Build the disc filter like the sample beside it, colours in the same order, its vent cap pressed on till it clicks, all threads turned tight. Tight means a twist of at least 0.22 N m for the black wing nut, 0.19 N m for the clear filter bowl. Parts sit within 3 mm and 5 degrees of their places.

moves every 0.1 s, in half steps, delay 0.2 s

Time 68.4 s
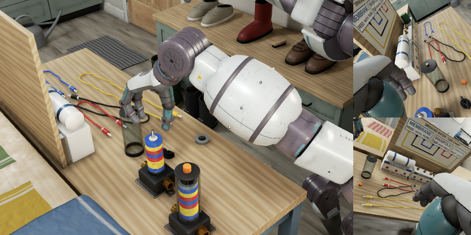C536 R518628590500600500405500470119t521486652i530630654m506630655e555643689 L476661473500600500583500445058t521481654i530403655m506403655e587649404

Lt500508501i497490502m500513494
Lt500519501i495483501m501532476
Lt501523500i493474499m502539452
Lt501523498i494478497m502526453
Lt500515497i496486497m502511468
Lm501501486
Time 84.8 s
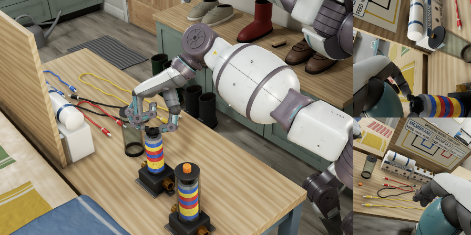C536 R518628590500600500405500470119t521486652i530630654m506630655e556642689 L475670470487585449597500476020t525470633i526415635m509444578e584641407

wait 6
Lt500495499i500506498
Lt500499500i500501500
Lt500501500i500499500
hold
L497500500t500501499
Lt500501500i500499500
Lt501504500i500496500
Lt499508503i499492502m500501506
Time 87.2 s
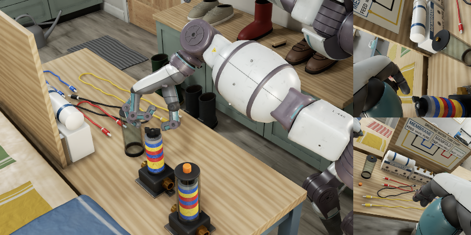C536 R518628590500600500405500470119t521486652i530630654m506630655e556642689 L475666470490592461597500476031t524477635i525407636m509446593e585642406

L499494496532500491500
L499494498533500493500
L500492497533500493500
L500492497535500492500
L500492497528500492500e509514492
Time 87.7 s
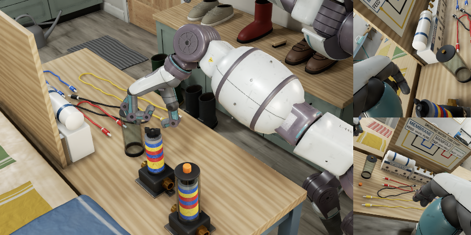C536 R518628590500600500405500470119t521486652i530630654m506630655e556643689 L475665471497599487597500477031t524477635i525407636m509446593e587648404

L500496497515500496500
hold
hold
hold
Lt500500501i499499502
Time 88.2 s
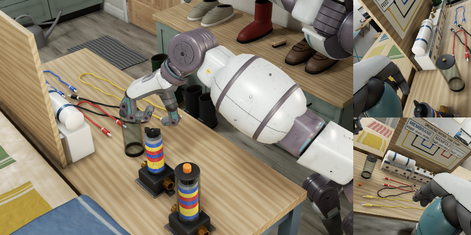C536 R518628590500600500405500470119t521486652i530630654m506630655e556642689 L476664471500600500597500476031t524477635i525407636m509446593e588650403

Lt500504507i499493509m499499509
Lt500516516i501480517m498487536
Lt500528516i503475515m497454556
Lt500531510i505474507m498429549
Lt499520502i505487501m499437524
Lt498508499i503494499m500471504
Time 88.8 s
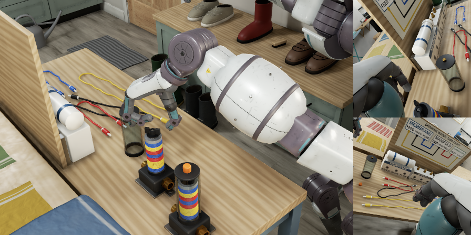C536 R518628590500600500405500470119t521486652i530630654m506630655e556642689 L476664471500600500597500476077t524499652i526382654m506420642e588650403

Lt498503499i502498499m500488499
hold
Lt499495501i501497499m500502500
L502504506t499490501i500501499m500509500
L503506513t499487501i500504499m500512500
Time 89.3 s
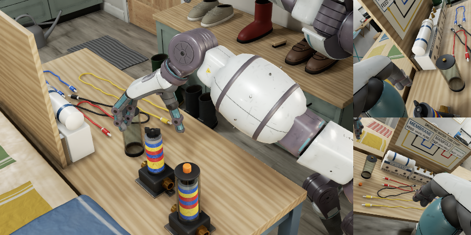C536 R518628590500600500405500470119t521486652i530630654m506630655e556642689 L476664471500600500597500476119t522513652i530376655m505370654e588650403

L504510520t500488501i500506499m500512501
L502510524t500489500i500505498m500511500
L499510524t500489500i500506499m500511500
L495508519t500488500i500507500m500511500
L489506512t500488500i500509500m500511500
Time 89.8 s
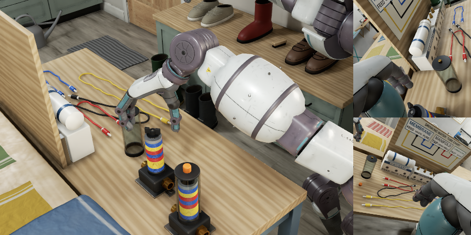C536 R518628590500600500405500470119t521486652i530630654m506630655e556642689 L476666476500600500597500476086t521493653i530385654m506390654e587651404

L485502507t500490500i500511500m500511500
L481500505t500491500i500511500m500511500
L480500504t500492500i500511500m500511500
L480500504t500492500i500511500m500505500
L483500504t500499500i500511500m500505500
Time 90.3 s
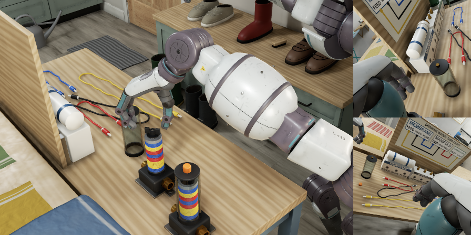C536 R518628590500600500405500470119t521486652i530630654m506630655e556642689 L473667478500600500597499476057t521479653i530399655m506405654e583651407

L499500493500496500500t500498500i500505500m500502500
L519500479500494500500t500501500i500501500m500501500
L521500466501492502500t500492499i500504499m500502499
L511500460501492502500t500499500i500502500m500501500e523496478
L493500461500492500500t499498500i500502500m500501500
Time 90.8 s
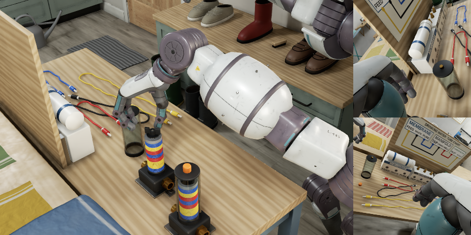C536 R518628590500600500405500470119t521486652i530630654m506630655e556642689 L473667475500600500598500480042t522473653i530410654m506411654e585652405

L476500465499492498500t498502500m500499500
L465502480499492498500t497501500
L460502492500492500500
L464500510500492500500t497498499
L471500524498492501500t498496499
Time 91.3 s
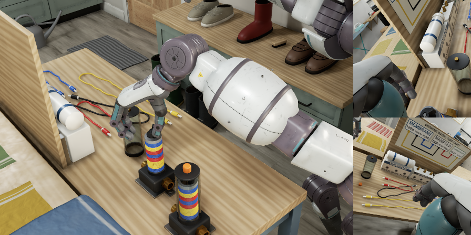C536 R518628590500600500405500470119t521486652i530630654m506630655e556642689 L468667468501600500599499487043t522475654i530412654m506412654e584650406

L486500536498492501500t500495499
L499500540498492501500t502494500
L517500536501492502500
L532500528501492502500t506497501
L539502509500492500500e519496482
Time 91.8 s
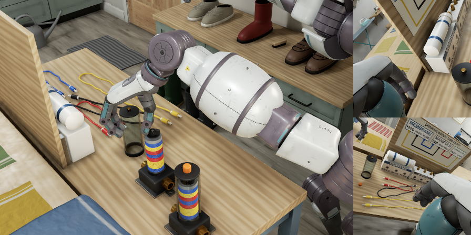C536 R518628590500600500405500470119t521486652i530630654m506630655e556642689 L464667475501600500600499494039t517471652i530412654m506411654e580649411

L542502494500492500500t505503501
L533500477500492500500t503506501
L522502464500492500500t500507501
L504502458500492500500t498507500
L488502458500492500500t496506500
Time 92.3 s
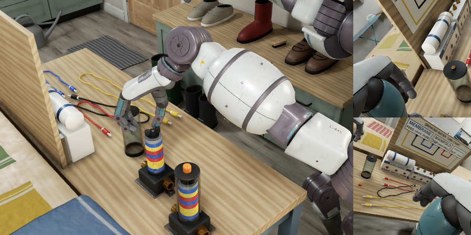C536 R518628591500600500405500470119t521486652i530630654m506630655e556642689 L472667474500600500600500502036t526468653i530412654m506411654e585649405

L474500469499492498500t495504500
L465500483499492498500t495501500
L460500499500492500500t495498500
L463500512500492500500t496496499e474488525
L475500529500492500500t498494499e478486524
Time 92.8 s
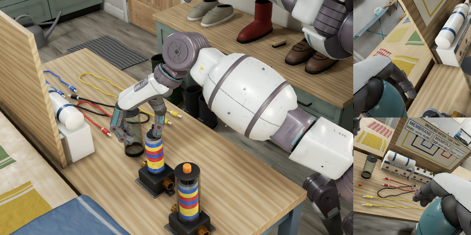C536 R518628590500600500405500470119t521486652i530630654m506630655e556642689 L467667467501600500599499510047t521479654i530412654m506411654e583649407

L490500537498492501500t501493499
L507496539500492503500t504493500
L523502533501492502500t506495500
L535502520500492500500t507499501
L541502505500492500500t506503501
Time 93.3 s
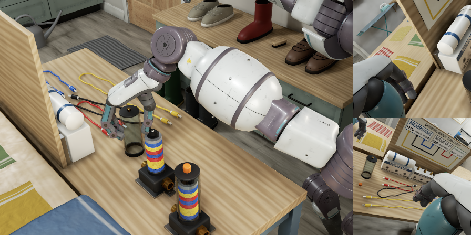C536 R518628590500600500405500470119t521486652i530630654m506630655e556642689 L464667473500600500599500517037t517469652i530412654m506411654e579647411

L538500486500492500500t504505501
L531500471500492500500t501506501
L516500460500492500500t499507501e522494479
L501500457499492498500t497507501
L485500463499492498500t495505500
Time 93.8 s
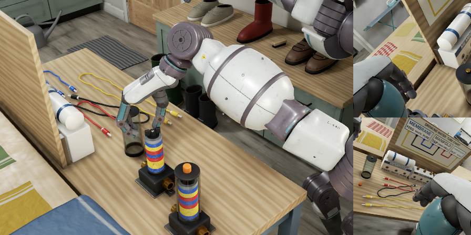C536 R518628590500600500405500470119t521486652i530630654m506630655e556642689 L473667472500600500597500524037t527469653i530412654m506411654e584647406

L470502470500492500500t494502500
L463502487500492500500t494499499
L461502504500492500500t495496499
L468500521500492500500t498494499
L479500531498492501500t500492499
